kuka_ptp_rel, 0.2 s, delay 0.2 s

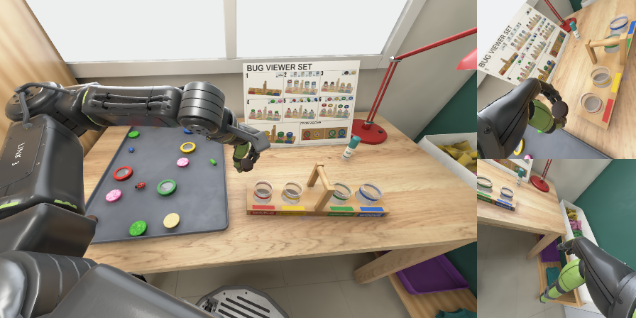R joints -36 58 99 132 94 -115 16, 194 -467 919, 0 0 -100, 99 -14 0, 96, tips 15 -12 123, 21 106 124, 4 106 125, -13 107 122, -28 104 102. L joints 101 51 -85 132 71 -79 65, 405 116 861, 1 0 -100, -94 33 -1, 33, tips 15 -21 125, 24 -68 125, 6 -69 125, -10 -42 56, -22 -41 51. Torso joints 221. Base. Head 20 45. Camera 96 27 1192, 67 24 -71, 34 -94 0

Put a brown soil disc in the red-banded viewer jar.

R: PTP_REL {A1 0.01, A2 -0.21, A3 -0.11, A4 0.23, A5 -0.07, A6 0.10, A7 -0.02}
L: PTP_REL {A1 -1.52, A2 -1.96, A3 -1.33, A4 0.92, A5 -2.95, A6 0.95, A7 1.88}
L: GRIP(18.3)
SET_torso({t1 1.4})
